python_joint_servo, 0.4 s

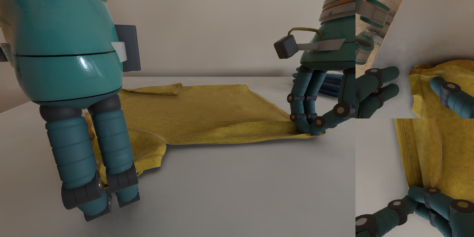R joints 95 78 -73 125 95 -84 69, 388 -221 824, -14 -1 -99, 99 -1 -14, 0, tips 0 -5 144, 12 1 144, -12 7 147. L joints 127 50 -102 140 -93 64 141, 296 70 823, 0 0 -100, 90 43 0, 36, tips 0 27 146, 12 -26 147, -12 -26 147. Torso joints 393. Base. Head 0 29. Camera 188 0 945, 88 0 -48, 0 -100 0
right.servo_j([1.661, 1.356, -1.278, 2.177, 1.664, -1.465, 1.208])
right.gripper.move(0.000)
right.move_thumb(0.000, -0.005, 0.144)
right.move_index(0.012, 0.001, 0.144)
right.move_middle(-0.012, 0.007, 0.147)
left.servo_j([2.225, 0.864, -1.781, 2.436, -1.630, 1.122, 2.459])
left.gripper.move(0.036)
left.move_thumb(0.000, 0.027, 0.146)
left.move_index(0.012, -0.026, 0.147)
left.move_middle(-0.012, -0.026, 0.147)
torso.move(0.393)
base.move(0.000, 0.000, 0.000)
head.move(0.000, 0.498)

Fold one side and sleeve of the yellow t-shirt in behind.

right.move_thumb(0.000, 0.003, 0.140)
right.move_index(0.012, -0.001, 0.144)
right.move_middle(-0.012, -0.001, 0.143)
left.servo_j([2.216, 0.859, -1.786, 2.433, -1.643, 1.120, 2.464])
left.move_middle(-0.012, -0.027, 0.147)
